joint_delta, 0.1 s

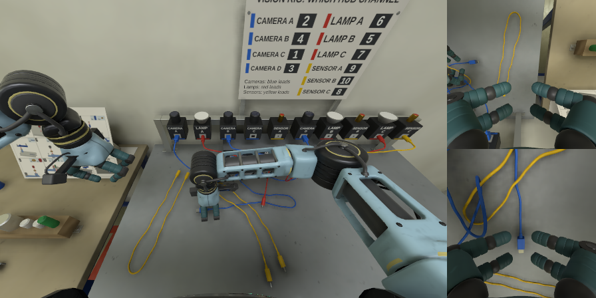R joints 78 10 -95 102 -103 87 87, 350 47 49, 0 -2 -100, -99 -11 0, 25, tips 19 -21 109, 19 21 109, -19 21 109, -19 -21 109. L joints 83 80 -62 129 -77 107 141, 350 294 235, 0 0 -100, 0 100 0, 25, tips 19 21 109, 19 -21 109, -19 -21 109, -19 20 109. Torso joints 731. Base. Head 0 47. Camera 133 2 572, 68 0 -73, 0 -100 0

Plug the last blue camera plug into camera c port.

R497503499499497494497501t500500500i500500500m500501500r500500500 L500500500500500500499501t500500500i500500500m500500500r500500500 B500500500
